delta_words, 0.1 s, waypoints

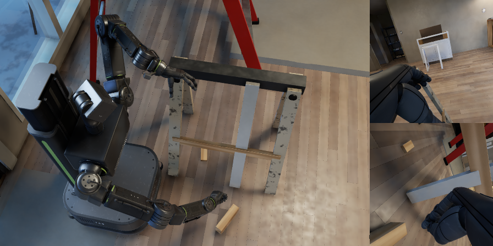R 100 1887 658, 44 89 -9, 21 0 98, 0, tips 10 40 100, 17 35 103, 5 44 105, -10 48 101, -23 54 91. L -58 1243 887, 32 82 -47, -95 30 -12, 81, tips 13 10 103, 18 -89 104, 3 -90 105, -11 -90 102, -24 -88 86. Camera 2098, -4 86 51, 100 4 0

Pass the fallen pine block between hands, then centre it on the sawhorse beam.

R right 9 up 2 near 4 tipaway 3 cw 9 tipleft 4 open 68t501458505i502547503m498538501r500532502l499527499 L left 2 up 9 near 7 tipnear 3
